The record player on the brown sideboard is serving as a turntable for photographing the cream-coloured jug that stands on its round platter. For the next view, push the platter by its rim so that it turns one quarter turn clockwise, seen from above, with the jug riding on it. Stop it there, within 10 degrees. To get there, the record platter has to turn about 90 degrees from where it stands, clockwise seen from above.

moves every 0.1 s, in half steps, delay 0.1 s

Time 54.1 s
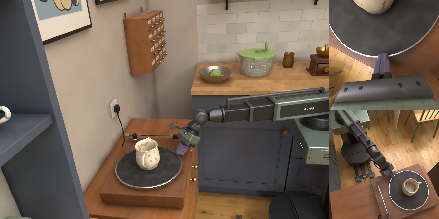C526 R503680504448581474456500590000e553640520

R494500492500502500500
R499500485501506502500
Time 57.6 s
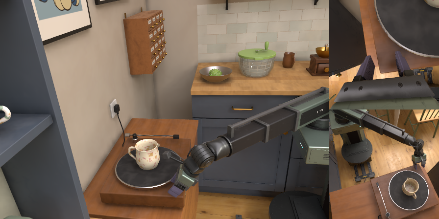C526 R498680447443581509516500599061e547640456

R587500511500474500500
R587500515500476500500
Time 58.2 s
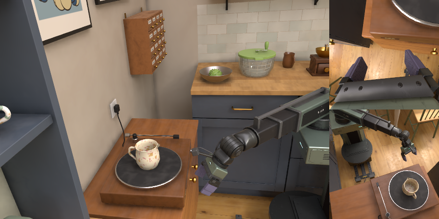C526 R525680452442581492487500599094e574640469

hold
R500502500500500500500
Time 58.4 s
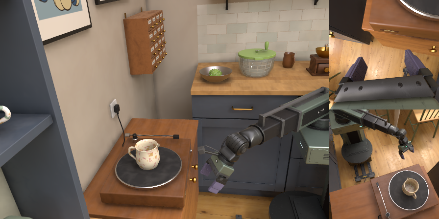C526 R530680453443581490482500598094e579640472

hold
hold
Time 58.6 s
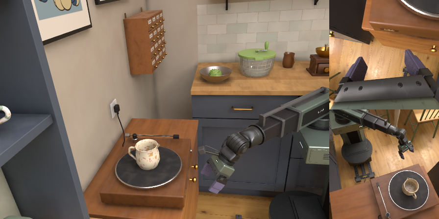C526 R530680453443581490482500598094e579640472

hold
hold
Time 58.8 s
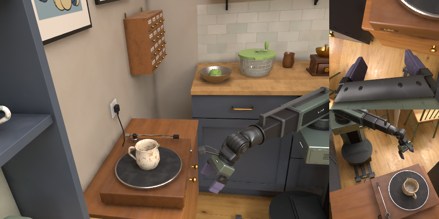C526 R530680453443581490482500598094e579640472

hold
hold
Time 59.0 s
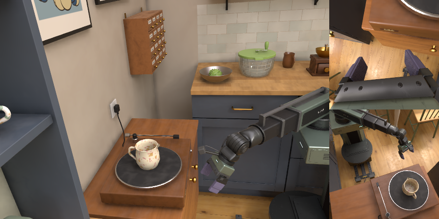C526 R530680453443581490482500598094e579640472

hold
hold
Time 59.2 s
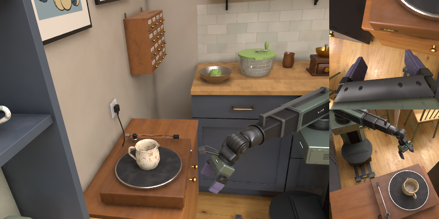C526 R530680453443581490482500598094e579640472

done
